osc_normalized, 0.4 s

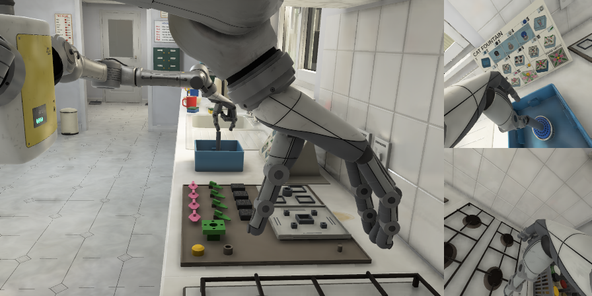R 547 -524 303, 0 0 -100, 98 -18 0, 104, tips 9 -10 133, 25 112 135, 6 113 135, -11 113 131. L 618 654 158, 0 0 -100, -99 -13 0, 21, tips 14 -25 134, 17 -77 136, 7 -47 80, -11 -43 71. Base. Camera 397 -886 479, 13 96 -25, 99 -13 3

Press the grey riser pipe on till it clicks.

[-0.003, -0.003, 0.000, 0.000, 0.000, 0.000, -1.00, 0.000, 0.000, 0.000, 0.000, 0.000, 0.000, 0.000, 0.000, 0.000, 0.000, 0.000, 0.000, 0.002, -0.002, -0.053, -0.010, 0.008, -0.001, 0.60, 0.000, 0.000, 0.000, 0.000, 0.000, 0.000, 0.000, 0.000, 0.000, 0.000, 0.000, 0.000, 0.000, 0.000, 0.000]
